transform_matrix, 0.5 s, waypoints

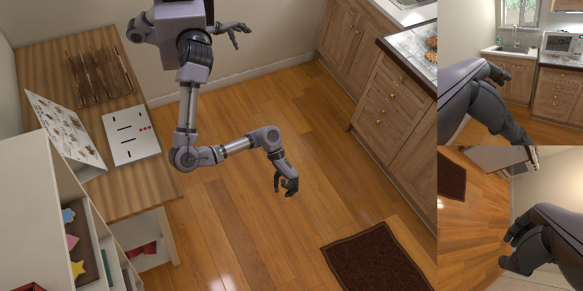R 320 -560 207, -28 -52 -81, 88 -48 0, 24, tips 15 27 124, 22 66 126, 5 66 125, -11 40 66, -27 38 60. L 297 301 244, 63 -29 -72, -63 -74 -25, 96, tips 15 12 123, 26 -105 124, 5 -106 125, -16 -106 122, -40 -102 103. Base. Camera 16 -1192 1425, 6 58 -81, 99 -11 -1
right matrix: 0.385 0.879 -0.282 0.320 0.709 -0.478 -0.519 -0.560 -0.591 0.000 -0.807 0.207; gripper: 0.024; thumb: 0.015 0.027 0.124; index: 0.022 0.066 0.126; middle: 0.005 0.066 0.125; ring: -0.011 0.040 0.066; little: -0.027 0.038 0.060
left matrix: 0.459 -0.628 0.628 0.297 -0.614 -0.736 -0.287 0.301 0.642 -0.254 -0.723 0.244; gripper: 0.096; thumb: 0.015 0.012 0.123; index: 0.026 -0.105 0.124; middle: 0.005 -0.106 0.125; ring: -0.016 -0.106 0.122; little: -0.040 -0.102 0.103
base: 0.000 0.000 0.000

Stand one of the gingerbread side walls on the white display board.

right matrix: 0.386 0.878 -0.284 0.321 0.705 -0.479 -0.523 -0.560 -0.595 0.001 -0.804 0.208; gripper: 0.025; index: 0.023 0.067 0.125; middle: 0.005 0.067 0.125
left matrix: 0.464 -0.622 0.631 0.297 -0.610 -0.741 -0.282 0.300 0.643 -0.253 -0.723 0.244
base: 0.062 0.061 -0.285
